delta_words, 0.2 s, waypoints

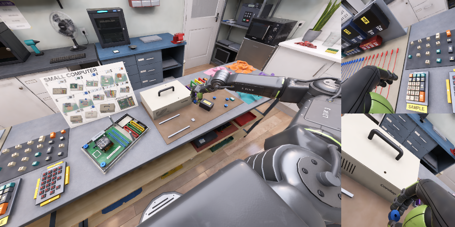R 150 457 515, 0 100 0, -47 0 88, 13, tips 16 31 124, 24 60 125, 7 59 125, -11 43 56, -22 42 51. L -568 356 -11, 0 100 0, 89 0 -46, 96, tips 15 12 123, 21 -106 124, 4 -106 125, -13 -107 122, -28 -104 102. Base. Head -28 48. Camera 576, 0 74 67, 100 0 0

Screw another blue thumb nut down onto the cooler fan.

R left 40 near 40 tipnear 1 ccw 8 close 13t501514495i499493498m499493497r500500500l500500500 L right 0 cw 1 B500500500 E502500
